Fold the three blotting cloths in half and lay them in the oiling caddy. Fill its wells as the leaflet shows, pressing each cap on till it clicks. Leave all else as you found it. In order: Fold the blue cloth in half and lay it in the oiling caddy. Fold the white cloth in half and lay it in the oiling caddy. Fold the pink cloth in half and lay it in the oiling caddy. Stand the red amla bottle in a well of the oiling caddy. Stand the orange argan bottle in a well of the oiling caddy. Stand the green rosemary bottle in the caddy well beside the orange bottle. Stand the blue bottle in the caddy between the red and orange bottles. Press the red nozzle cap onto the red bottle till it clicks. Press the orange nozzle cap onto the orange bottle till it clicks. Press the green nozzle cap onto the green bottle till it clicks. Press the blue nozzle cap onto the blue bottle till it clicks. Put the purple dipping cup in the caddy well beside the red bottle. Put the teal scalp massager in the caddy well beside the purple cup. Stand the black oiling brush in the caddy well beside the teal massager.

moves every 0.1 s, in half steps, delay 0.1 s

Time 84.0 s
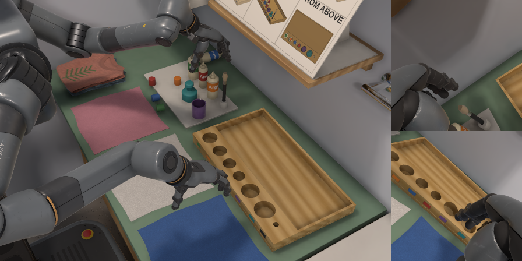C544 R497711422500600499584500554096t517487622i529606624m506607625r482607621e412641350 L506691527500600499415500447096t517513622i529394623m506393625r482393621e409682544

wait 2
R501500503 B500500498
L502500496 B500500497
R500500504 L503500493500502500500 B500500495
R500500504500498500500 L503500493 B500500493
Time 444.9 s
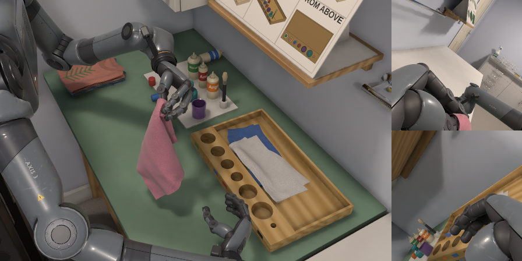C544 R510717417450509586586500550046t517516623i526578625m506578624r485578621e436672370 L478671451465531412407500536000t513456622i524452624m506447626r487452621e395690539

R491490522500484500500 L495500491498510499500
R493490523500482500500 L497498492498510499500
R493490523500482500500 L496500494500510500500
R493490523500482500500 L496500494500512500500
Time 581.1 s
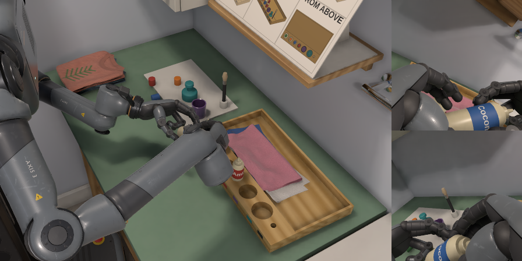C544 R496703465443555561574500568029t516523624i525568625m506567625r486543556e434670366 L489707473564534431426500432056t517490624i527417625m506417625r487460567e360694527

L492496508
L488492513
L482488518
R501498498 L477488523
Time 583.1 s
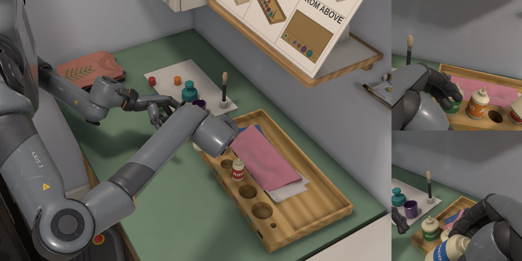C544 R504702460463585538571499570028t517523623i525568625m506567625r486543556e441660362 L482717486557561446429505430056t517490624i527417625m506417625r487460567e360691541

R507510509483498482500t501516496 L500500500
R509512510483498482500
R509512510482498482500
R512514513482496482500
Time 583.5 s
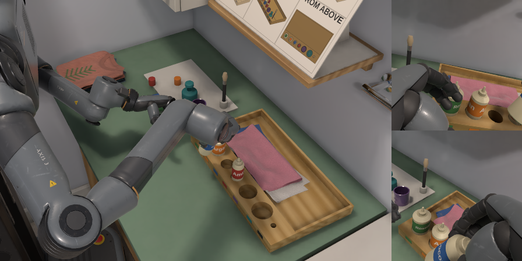C544 R507706462477594523570500572028t517523623i525568625m506567625r486543556e443660364 L482717486557561446429505430056t517490624i527417625m506417625r487460567e360691541

R518520518483498482500
R527526524483498482500
R532532528483498482500
R533536529484498481500
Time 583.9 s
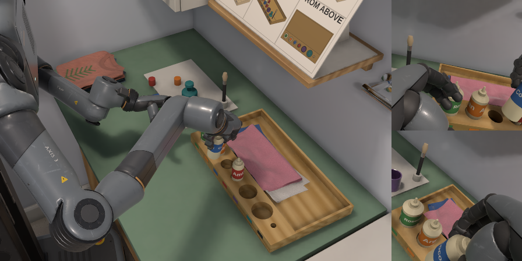C544 R512710465489599510568500573028t517523623i525568625m506567625r486543556e447663370 L482717486557561446429505430056t517490624i527417625m506417625r487460567e360691541

R526534521489498485500
R514530512493500491500
R506526507
R503518503
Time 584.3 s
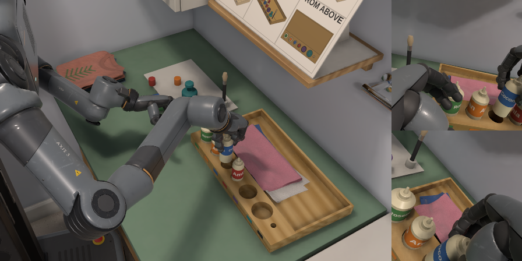C544 R518717469499600501568500574028t517523623i525568625m506567625r486543556e450667377 L482717486557561446429505430056t517490624i527417625m506417625r487460567e360691541

hold
R500504500
hold
hold
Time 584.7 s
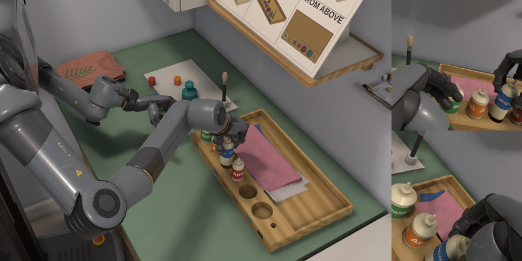C544 R518720470500600500568500573028t517523623i525568625m506567625r486543556e450668379 L482717486557561446429505430056t517490624i527417625m506417625r487460567e360691541

R503500499498500499500
hold
R504502502497500501500
R504506502
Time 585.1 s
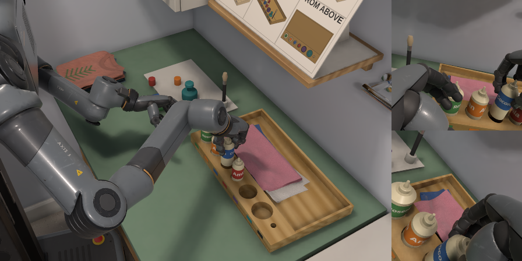C544 R519721470500600500568500573028t517523623i525568625m506567625r486543556e450668379 L482717486557561446429505430056t517490624i527417625m506417625r487460567e360691541

R502508501497498501500
R500510500
R500512500
R500514500
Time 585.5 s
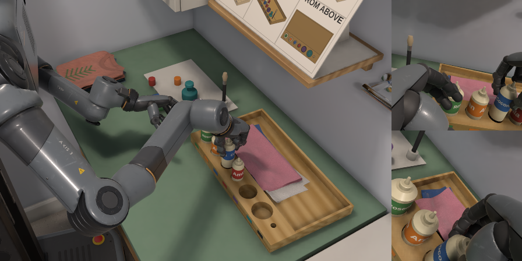C544 R519722470499600498567502574028t517523623i525568625m506567625r486543556e451668380 L482717486557561446429505430056t517490624i527417625m506417625r487460567e360691541

R500512500
R500512500
R500512500
R500512500
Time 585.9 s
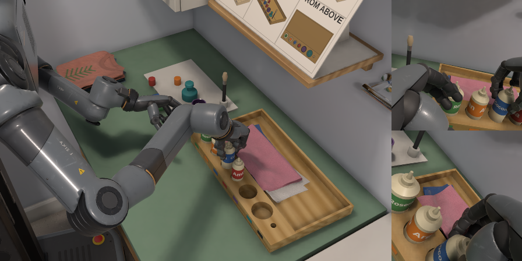C544 R519726470499600498567502574028t517523623i525568625m506567625r486543556e450669381 L482717486557561446429505430056t517490624i527417625m506417625r487460567e360691541

R500512500
R498512499t500516497
R500510500
R500508500
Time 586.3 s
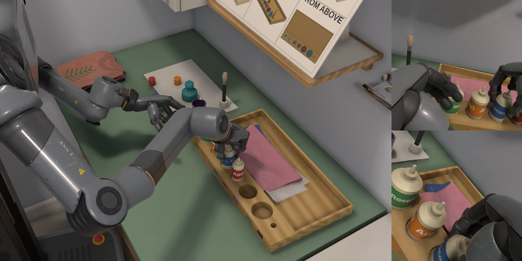C544 R519728470499600498567502574028t517523623i525568625m506567625r486543556e450670381 L482717486557561446429505430056t517490624i527417625m506417625r487460567e360691541

R500506500
R498508499
hold
hold
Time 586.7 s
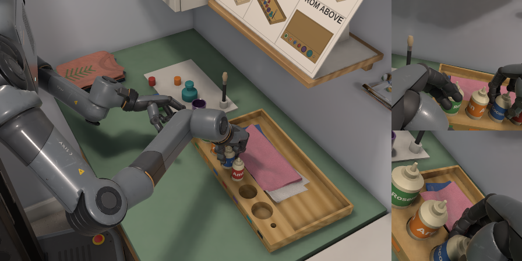C544 R519729470500600498567502574028t516523624i525568625m506567625r486543556e450671382 L482717486557561446429505430056t517490624i527417625m506417625r487460567e360691541

R500506500t501508499i500496499m500496499 L497500507503498503500t500495500i500505500m500505500
R500504500t501500500i500499500m500499500 L491500516504496506500i500503500m500503499
R499502497t500499500i500501500m500501500 L486500524505494509500t500498500i500502500m500502500
Rt500499500i500502500m500502500 L480500533506492511500t500498500i500501500m500502500e488490514
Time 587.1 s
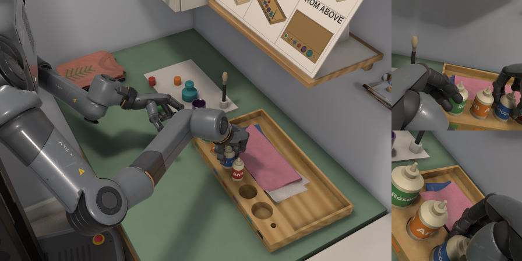C544 R519729470500600498567502574030t516521624i525568625m506568625r486543556e450671382 L480717488557564448430504429049t517486624i527420625m506420624r487460567e359691541

Rt500499500i500503500m500503500 L476498542507490516500t500491499i500505500m500505499r500500498e486488518
R500500500t500498500i500503500m500503500 L473498549508488518500t500499500i500501500m500501500r500501500e485490515
R499496502t500492500i501509500m500509500r500499504 L472498553509486519500t500492499i500505499m500504499r500500499e486492514
R499492502t501492500i501510500m500511500r500498506 L473500554509486519500t500503500i500499500m500499500r500500501e488492513
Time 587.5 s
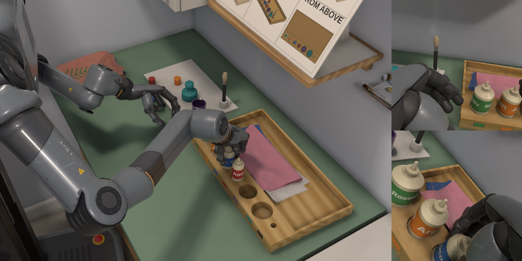C544 R519729470499600498567502574035t516520624i526572625m506571625r486543556e450670382 L474717499552573456436500423043t517482623i526423625m506423624r487460566e356689545

R500488500r500498508 L475500555509488519500m500499500
R501480498 L476500553509488519500m500498501
R500462500r500500504 L476500553511486520500
R500444500 L477500555511486520500
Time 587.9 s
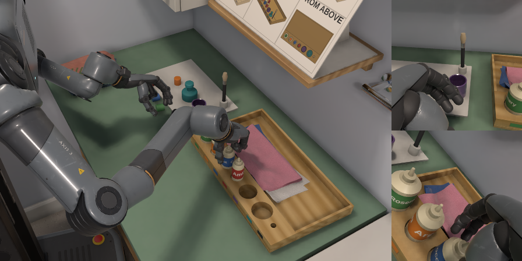C544 R519726470499600498567502574052t517512624i527581625m506581625r487540564e450670381 L468718511544583467444497417045t517484623i526422625m506422624r487460567e353687547

R501444498r500500502 L478500554509488519500e499494513
R501452498503502503500 L478502554508488516500e500494515
R503462486509502510500 L481502557508488516500e497494512
R507468473515500517500 L481504557508490516500e497494512
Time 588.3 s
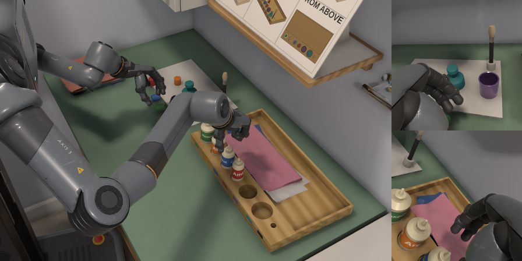C544 R519714469498600500568502573053t517512624i527581625m506581625r487540567e452666378 L463719524535591476452495412045t517484623i526422625m506422625r487460567e353686549

R509474456518500520500 L483506558509490515500e499494513
R510478444518500520500 L485508559509490515500e501494513
R509484437518500518500 L486508559507490514500e504494512
R508488438518500518500 L490508561507490514500e505494513
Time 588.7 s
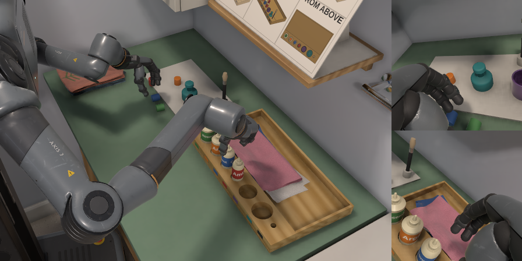C544 R520709461485598511567502574053t517512624i527581625m506581625r487540567e451661371 L460720535527595483459496409046t517484623i526422625m506422625r487460567e352684552

R507496442518500520500 L491510563507490516500e510496513
R507500447518500520500 L491512563507490516500e512496513
R507504447518502520500 L494514562509490515500e514496514
R507502447518502520500 L496512563509490515500e516496513
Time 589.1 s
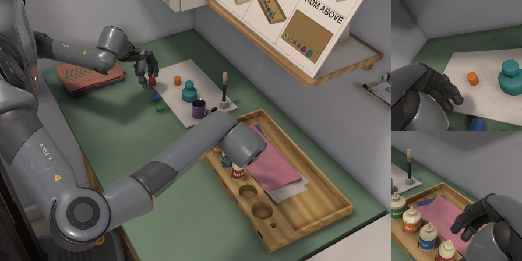C544 R521707449472593525567501574053t517512624i527581625m506581625r487540567e448657365 L457723549517598490466496406046t517484623i526422625m506422625r487460567e353683555

R503506445518500520500 L497514566507488514500e518496514
R502506447517500518500 L497514566507490514500
R502508447516500519500 L498514558507492514500
R501510444518500520500 L499510545506492511500
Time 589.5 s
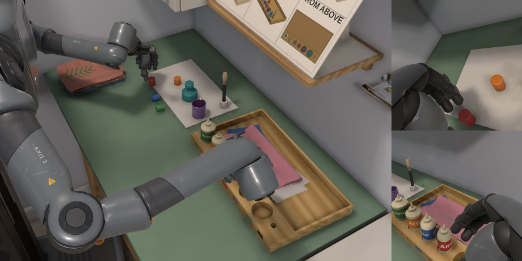C544 R522708436458582538568500574053t517512624i527581625m506581625r487540567e446658364 L456726566505600497474499403046t517484623i526422625m506422625r487460567e357682558

R501512444518500520500 L500508532503494508500
R499516444518500520500 L501504524502496505500
R499518444518500518500 L501502513
R499518450517500518500
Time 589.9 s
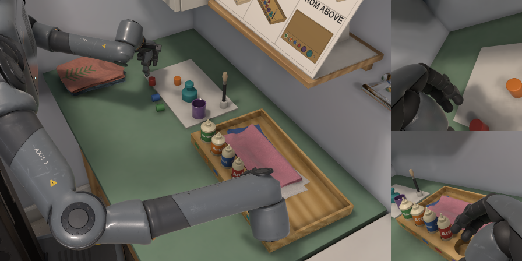C544 R521711423446568550568500574053t517512624i527581625m506581625r487540567e446660366 L456728572500600500478500402046t517484623i526422625m506422625r487460567e360682560

R500510470
hold
R498500499499500502500 L497500501
hold
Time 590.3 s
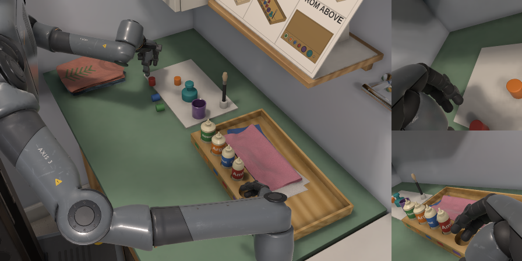C544 R521712418443562554568499573053t517512624i527581625m506581625r487540567e449661369 L456728572500600500478500402046t517484623i526422625m506422625r487460567e360682560

hold
R502500501 L503504499t500499500i500502500m500502500
L503510499t500495500
L502516501t500499500
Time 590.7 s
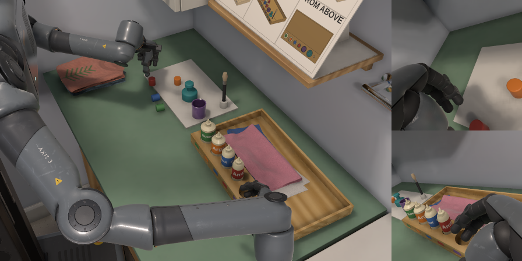C544 R521712418442562554568500573053t517512624i527581625m506581625r487540567e449661369 L456728573500600500478500402045t517484623i526422625m506422625r487460567e360682560

L502518501
L504522500
L504528502
L502530501e502500501
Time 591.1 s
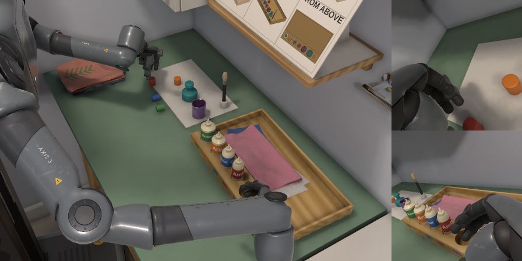C544 R521712418442562553568500573053t517512624i527581625m506581625r487540567e449661369 L457734573500600500478500402042t517483623i526424625m506424625r487460567e361683559

L500530500
L499526502
L500520500
L500514500
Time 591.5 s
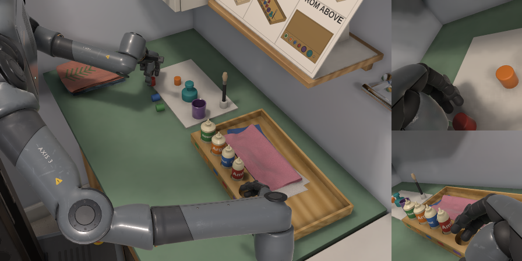C544 R521712418442562553568500573053t517512624i527581625m506581625r487540567e449661369 L457740573500600500478500402042t517483623i526424625m506424625r487460567e361683559

L500510500
L500506500
hold
hold
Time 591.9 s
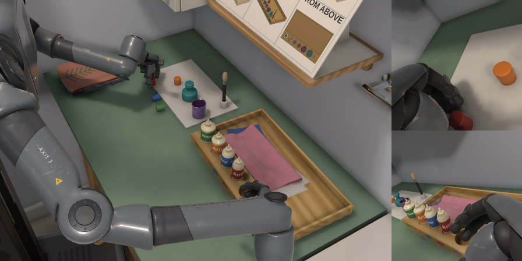C544 R521712418442562553568500573053t517512624i527581625m506581625r487540567e449661369 L457742573500600500478500402042t517483623i526424625m506424625r487460567e362683558

hold
Lt500496500i500505500m500505500
hold
Li500505500m500505500
Lt500496500i500505500m500505500
Li500505500m500505500
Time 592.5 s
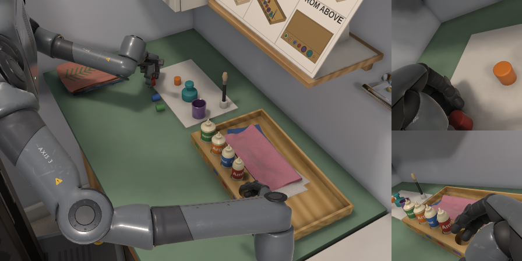C544 R521712418442562553568500573053t517512624i527581625m506581625r487540567e449661369 L457742573500600500478500402034t517479623i526429625m506428625r487460567e362683558

Lt500497500i500505500m500505500
Lt500497500i500505500m500505500
Lt500497500i500505500m500505500
Lt500496500i500505500m500505500
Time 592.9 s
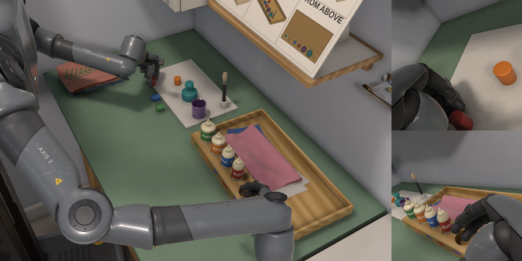C544 R521712418442562553568500573053t517512624i527581625m506581625r487540567e449661369 L457742573500600500478500402025t517476623i525434625m506434625r487460567e362683558

Lt500496500i500505500m500506500
Lt500499500i500503500m500506500
Lt500496499m500502499
Lt501486497i500506498m500505497r500500498
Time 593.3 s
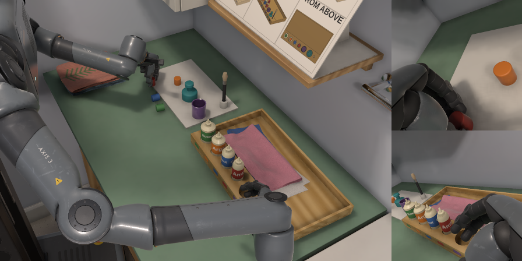C544 R521712418442562553568500573053t517512624i527581625m506581625r487540567e449661369 L457742573500600500478500402019t517474624i525439625m506440625r487460567e362683558

Lt502476493i499510496m500508495r500500497
Lt502481495i499509497m500508496
Lt502481495i499510497m500509496r500500497
Lm500510496r500500497
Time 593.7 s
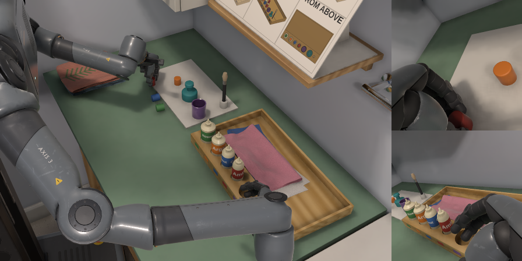C544 R521712418442562553568500573053t517512624i527581625m506581625r487540567e449661369 L457742573500600500478500402016t516472623i525439625m506440624r487460564e362683558

Lt502480494i499511496
Lr500500497
L500494500t503479494
L500482500t503479493i499511496m500511495r500500497
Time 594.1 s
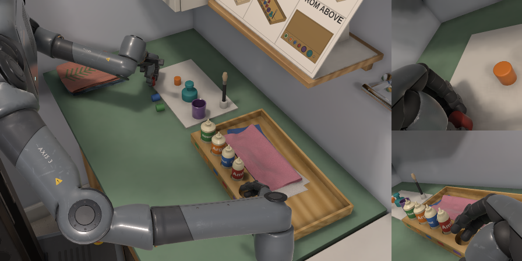C544 R521712418442562553568500573053t517512624i527581625m506581625r487540567e449661369 L457742573500600500478500402016t516472623i525440625m506440625r487460561e362683558

L500470500t503478493r500499498
L500460500500502500500i499512496r500499498
L501456492500506500500t503477493
L502456479500512500500t503477492r500499499e496490516
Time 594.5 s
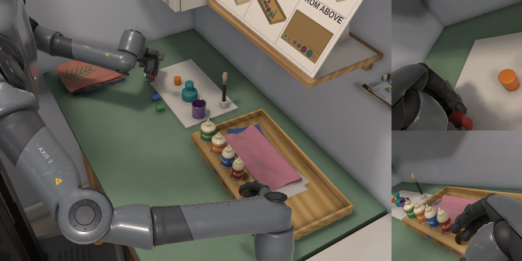C544 R521712418442562553568500573053t517512624i527581625m506581625r487540567e449661369 L457737573500600500478500402016t517472623i525439625m506440625r487459558e361683559

L506458466502518501500t503476492m500512495
L511460448500520500500i499513496r500499499
L517464433500520500500t503476492i499514495r500499499
L521468422500520500500t503475491m500513494
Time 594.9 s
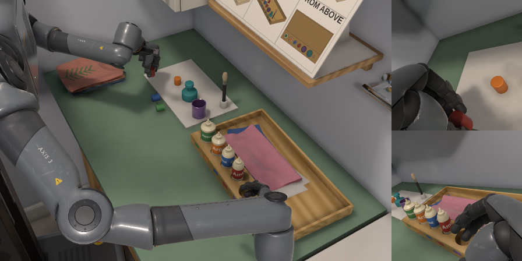C544 R521712418442562553568500573053t517512624i527581625m506581625r487540567e449661369 L458726565500600500466500406016t517472623i525439625m506440625r487458557e361682561

L523470419499518502500e532510491
L525474417499518502500e539510490
L528478423500520500500e541512489
L529480430500520500500e541512489
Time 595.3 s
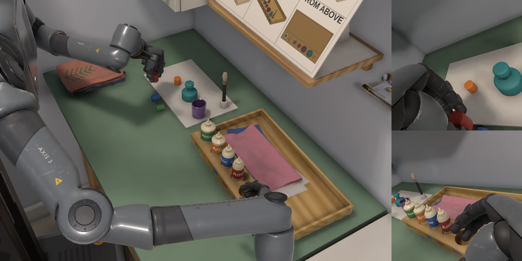C544 R521712418442562553568500573053t517512624i527581625m506581625r487540567e449661369 L463719547500600500453500412015t517472623i525439625m506440625r486457556e368684559

L531480435498520499500e542508487
L532482438497520501500e545506486
L534484438499518502500
L537484437500518500500
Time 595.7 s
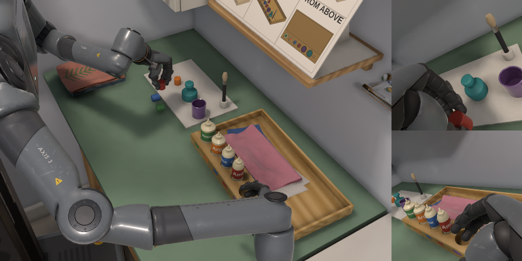C544 R521712418442562553568500573053t517512624i527581625m506581625r487540567e449661369 L469715534500600500441500419015t517472623i525439625m506440625r486457556e377686556

L537484437498520499500
L535484436498520499500
L535486436500518500500e551498482
L537488437500518500500
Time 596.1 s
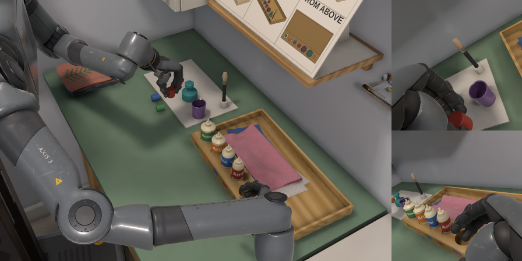C544 R521712418442562553568500573053t517512624i527581625m506581625r487540567e449661369 L477712520500600500430500429015t517472623i525439625m506440625r486457556e388687551

L539488436498520499500
L539490436498520499500
L539492438500520500500
L539494438500520500500
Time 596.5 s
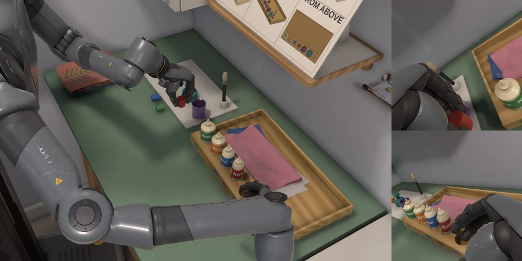C544 R521712418442562553568500573053t517512624i527581625m506581625r487540567e449661369 L486709504500600500419500441015t517472623i525439625m506440625r486457556e399686545

L539494438498518499500e545488475
L539496438498518499500e545486475
L541498437498518499500e544484473
L545500438498516499500e552474478
